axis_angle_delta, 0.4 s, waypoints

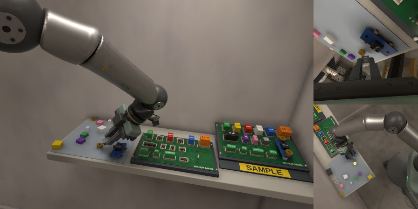R 553 17 53, -44 50 -75, -23 -87 -44, 17. Base. Camera 323 -486 401, 61 70 -37, 77 -63 6

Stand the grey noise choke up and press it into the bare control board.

position: 3.6 0.3 0.3; rotation: 0.29 -0.81 0.51 38.8; gripper: 0.0
